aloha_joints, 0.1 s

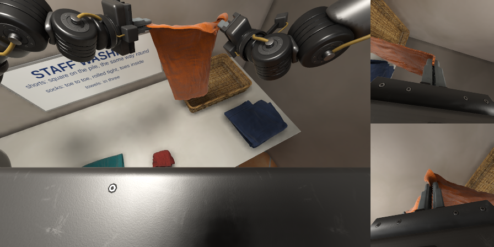R joints 128 26 -147 136 16 -69 171, 575 -115 565, 92 36 -19, 10 -66 -75, 5. L joints 78 44 -59 132 -55 -43 29, 575 118 572, 79 -54 -29, 24 -17 96, 3. Torso joints 942. Base. Head 0 63. Camera 114 1 818, 45 0 -89, 0 -100 0
[1.365, 0.771, -1.038, 2.306, -0.960, -0.749, 0.508, 0.03, 2.233, 0.449, -2.561, 2.372, 0.276, -1.196, 2.987, 0.05, 0.942, 0.000, 0.000, 0.000, 0.000, 1.099]

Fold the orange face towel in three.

[1.368, 0.765, -1.041, 2.306, -0.965, -0.754, 0.516, 0.00, 2.220, 0.469, -2.546, 2.376, 0.286, -1.195, 2.953, 0.03, 0.942, 0.007, 0.000, 0.084, -0.002, 1.098]
